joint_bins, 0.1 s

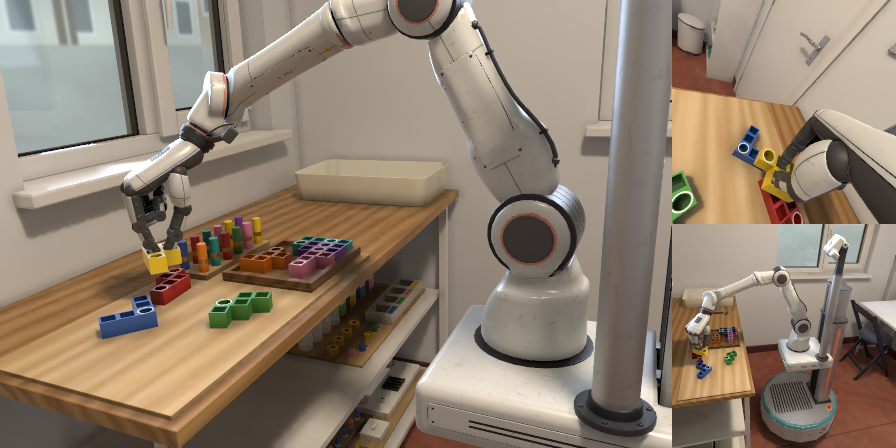R joints 2 20 93 27 56 -89, 689 106 121, 3 3 -100, 65 76 4, 0, tips 21 54 176, 23 77 178, 9 64 89, -15 61 80, -31 59 72. Torso joints 355. Base. Camera -63 840 426, 46 -85 -27, -89 -46 -5

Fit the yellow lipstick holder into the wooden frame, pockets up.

135 123 135 129 122 135 0 128 128 128 128 128 128 128 128 128 128 128 128 128 128 128 128 128 128 128
